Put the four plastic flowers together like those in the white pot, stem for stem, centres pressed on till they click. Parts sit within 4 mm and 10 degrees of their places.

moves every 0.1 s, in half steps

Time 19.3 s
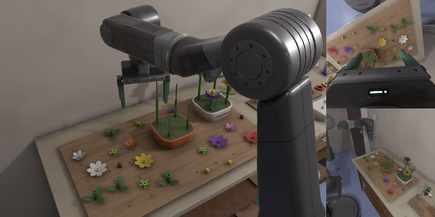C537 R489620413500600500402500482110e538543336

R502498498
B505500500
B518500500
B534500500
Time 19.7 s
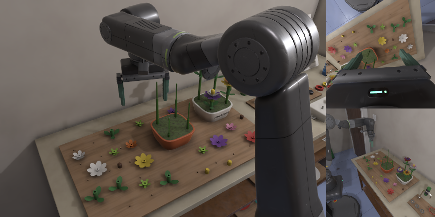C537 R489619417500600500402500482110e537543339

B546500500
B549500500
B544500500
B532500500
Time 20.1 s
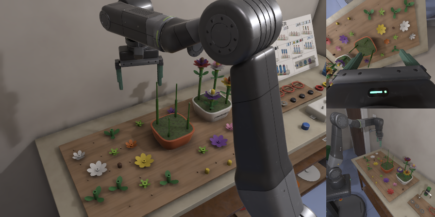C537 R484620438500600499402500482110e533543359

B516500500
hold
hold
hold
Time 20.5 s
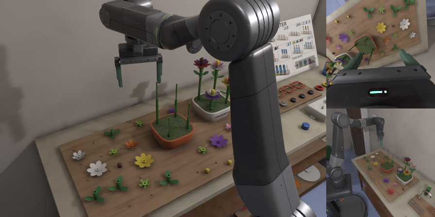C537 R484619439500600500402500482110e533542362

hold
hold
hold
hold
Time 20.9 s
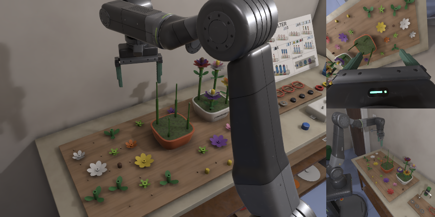C537 R484620440500600500402500482110e533543363

R498490486500500500460
R490486472500500500460
R479504448500500500460
R471528428500500500460
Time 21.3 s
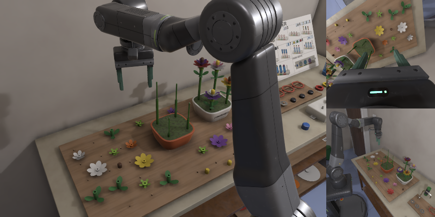C537 R480620432501600500402501482070e533541360

R467546421500500500460
R467558423500500502460
R471568428500500502460
R473574432500500500478
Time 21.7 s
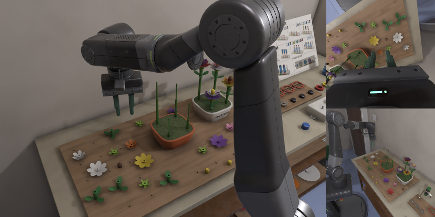C537 R473634415500600500402500482026e532540353

R475580438
R475584444
R479588452
R483592458500498502500
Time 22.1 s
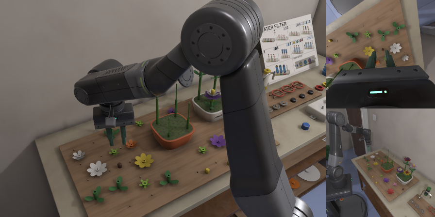C537 R468651405501600500402501482026e525542352

R487596466
R490596474
R494584482
R498568490
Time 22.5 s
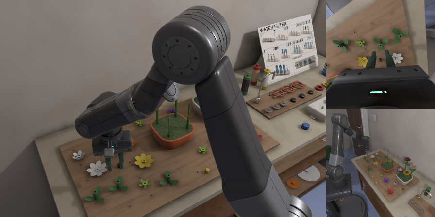C537 R465674398500600500402500481026e514548355

R502548496
R502528498
R502510498
R502502498
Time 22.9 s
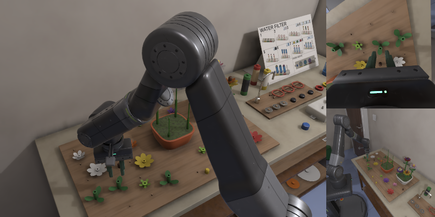C537 R465679398500600500402500481026e510551357

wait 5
R504498500
hold
R502498498
R502498498
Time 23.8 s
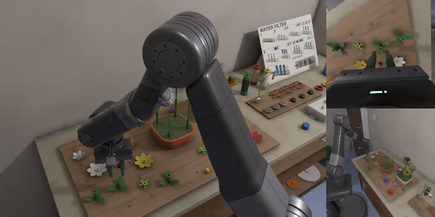C537 R465679398500600500402500481026e510551357

hold
R502502498
R502522496
R504544494
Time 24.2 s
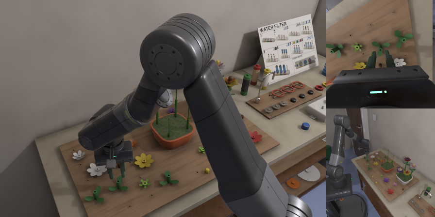C537 R465683397500600500402500481026e509552357

R504540496
R502526498
R502518498
R502516498500500500489
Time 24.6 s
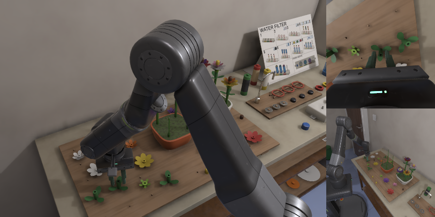C537 R466689397500600500402500481026e505555359

R502512500
R502506500
hold
hold
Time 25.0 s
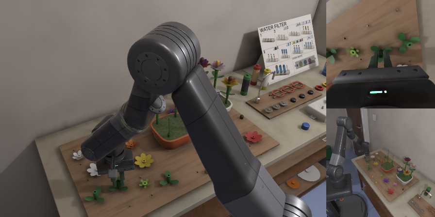C537 R466691397500600500402500481015e504556360

R500498500500500502495
hold
hold
hold
R504470500
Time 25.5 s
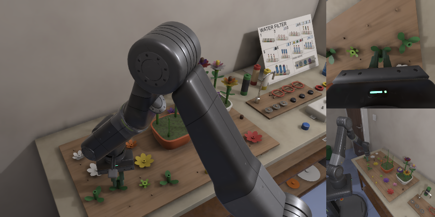C537 R465691397499600500402499481012e504556360

R508438504
R518418516
R528414530
R541418541
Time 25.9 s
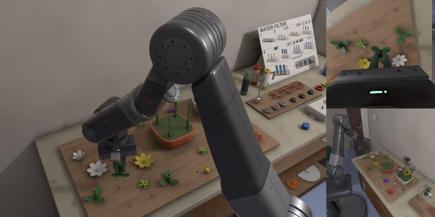C537 R469675401499600500402499481012e515548357

R549426549
R553434555
R557440559
R561448563
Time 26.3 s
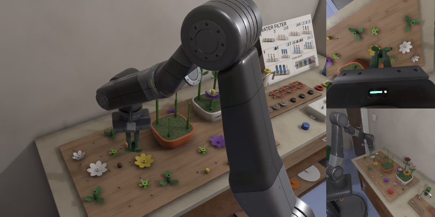C537 R478661411499600500402499481012e527543358

R563452565
R565458567
R565462569
R567468569
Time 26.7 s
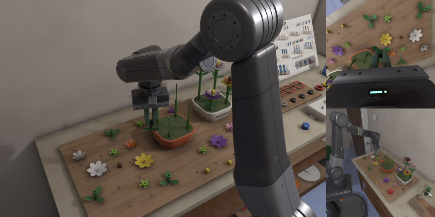C537 R494650428499600500402499481012e535542361

R565476569
R557488561
R547500547
R530508530
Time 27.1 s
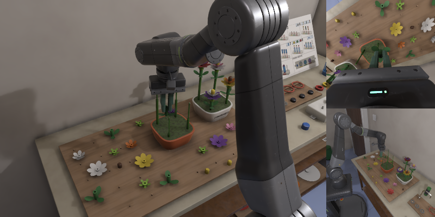C537 R506647442499600499402499481012e538543367

R516512514
R506508502
R502502498
hold
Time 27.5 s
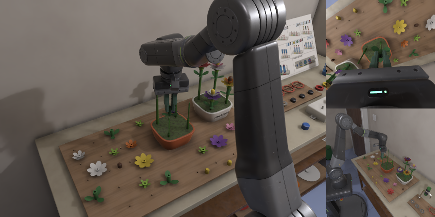C537 R508649444499600500402499481012e538544369

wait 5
R500498496
hold
hold
hold
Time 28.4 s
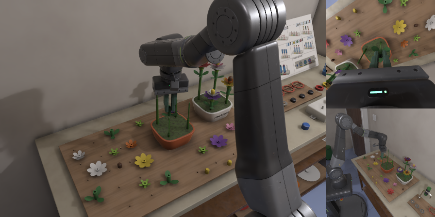C537 R508649443499600500402499481012e538543369

R500508498
R500516498
R500516498
R500512498
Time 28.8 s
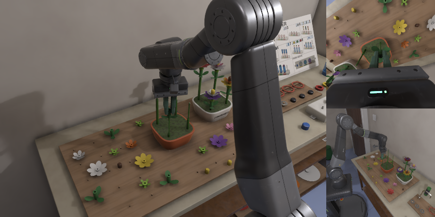C537 R508652443499600500402499481012e537544370

R502510498
R502510498
hold
hold
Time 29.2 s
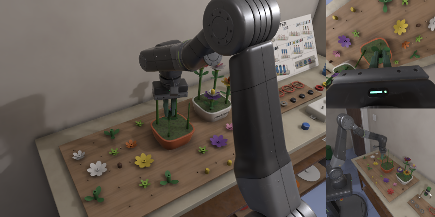C537 R508654443500600500402500481012e536545371

hold
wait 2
R500518498
R500536498
R500548498
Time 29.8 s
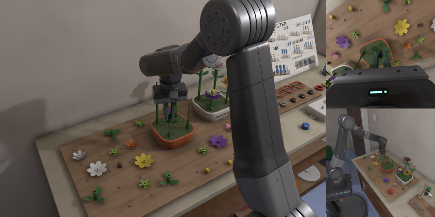C537 R508659444500600500402500481012e535546373

R500552498500500500500
R500550496
R500542498
R500530498
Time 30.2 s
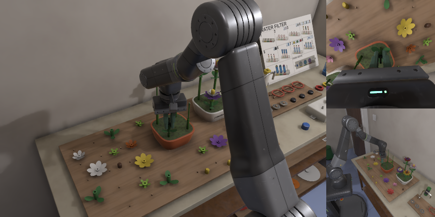C537 R508670444500600500402500481012e532549378

R500520498500500500511
R502508496
hold
R500498498
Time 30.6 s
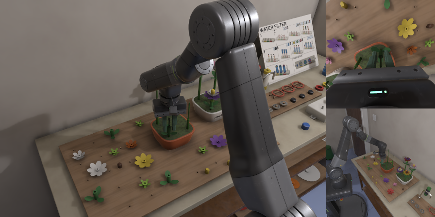C537 R508672443500600500402500481023e531550379

hold
hold
hold
R502482498
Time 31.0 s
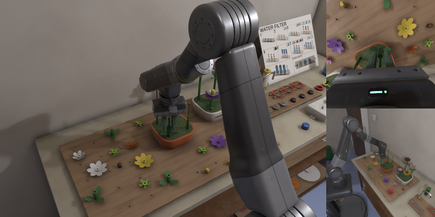C537 R508672443500600500402500481023e531550379

R504468496500500500527
R514474482500498500500
R526490470500494500500
R549500465500490500500
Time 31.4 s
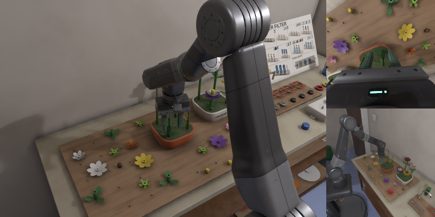C537 R510667440500600500402500479045e534547375

R575510465498488500500
R586524477500486500500
R584540491500486500500
R576554501500488500500
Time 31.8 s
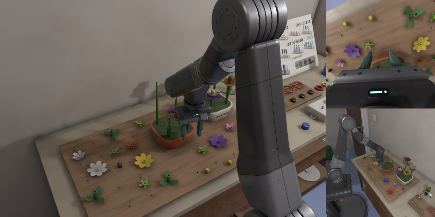C537 R530674435500600499405499468050e540545375

R566560509500490500500
R550558509502492500500
R534552507
R520536504502498498500
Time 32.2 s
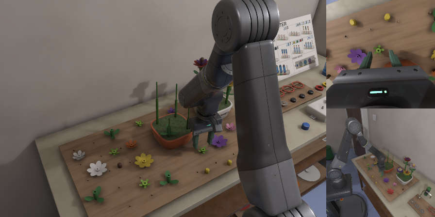C537 R540687437500600500407500463050e542550385

R510522502
R504508498500500500500
R500500498
hold
hold
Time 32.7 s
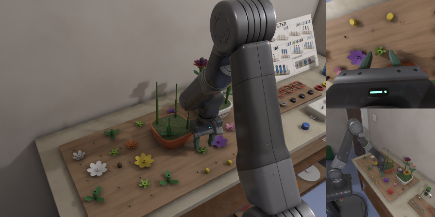C537 R540689438500600500407500463050e542552387

hold
R502508500500498500500
R500516502500496500500
R500520502
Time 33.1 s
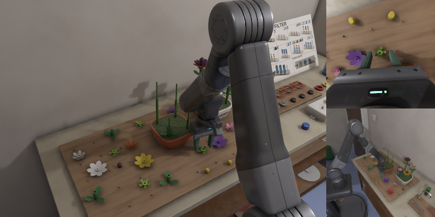C537 R540691438500600500408500461050e541553389

R500518500500500500489
R502512498
R502506498
hold
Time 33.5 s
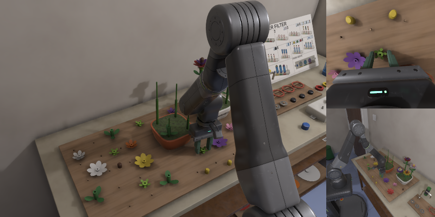C537 R540694438500600500408500462039e540555391

hold
R500498500502500500496
hold
hold
hold
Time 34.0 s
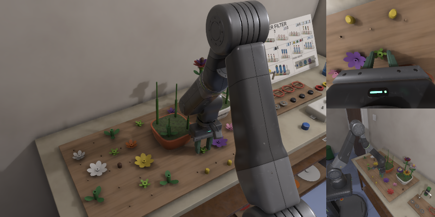C537 R540694438500600500408500462037e540555391

R500470498
R496438498500498500500
R486414498500496500500
R474406502500496500500
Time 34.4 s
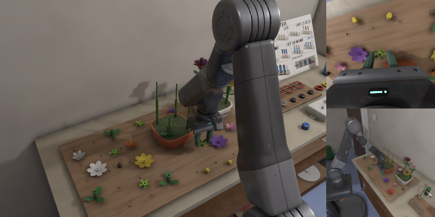C537 R539682438500600500408500460037e543549383

R462406507500496500500
R452412507498494500500
R440420509498494500500
R432426511500494500500
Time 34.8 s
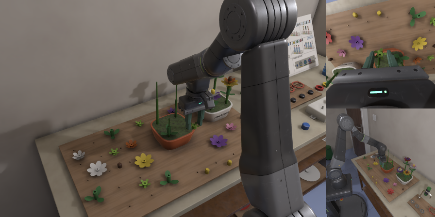C537 R528663440500600500410500457037e543543372

R426436511500494500500
R424448511500496502500
R434470509500496502500
R448490507
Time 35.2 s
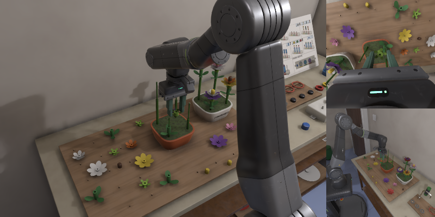C537 R512652443500600500412500453037e539543369

R468506505
R486512502
R498510498
R502502498
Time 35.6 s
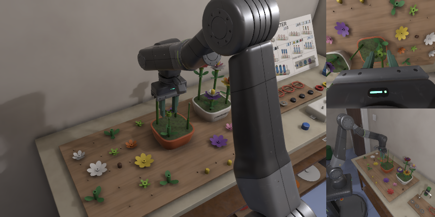C537 R507653444500600500412500453037e536545371

hold
R502498498
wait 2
R502504498
R502508498
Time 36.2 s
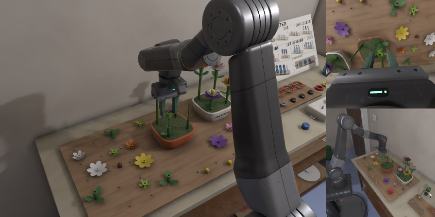C537 R507654444500600500412500453037e536545371

R502510498
R502510498
R502512498
R502516498
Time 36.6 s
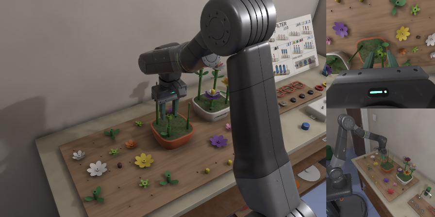C537 R507657444500600500412500453037e535546372

R502522498
R502528498
R502530498
R502530498
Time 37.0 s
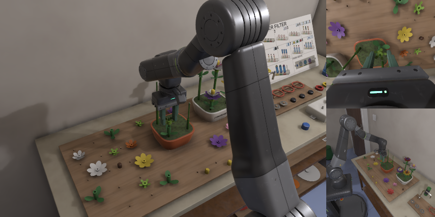C537 R508664444500600500412500453037e534547375

R500524498
R500514498500500500510
hold
hold
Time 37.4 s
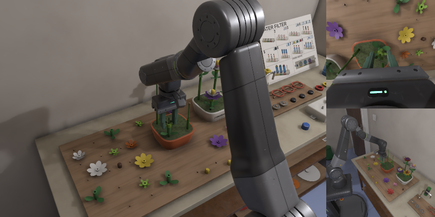C537 R507666444500600500412500453037e532549377

R502498498
hold
hold
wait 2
R506488498500500500535
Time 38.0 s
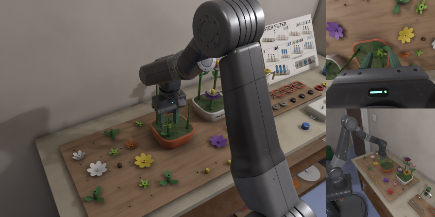C537 R507666444500600500412500453047e532549377

R514476496
R536476489500496500500
R560486485500494500500
R580500489500494500500
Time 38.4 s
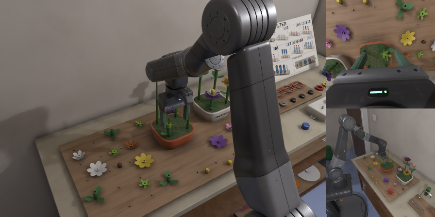C537 R515662442500600500413500451082e537546374

R592512496500496500500
R592526504500496500500
R588538511502496500500
R582548517502496498500
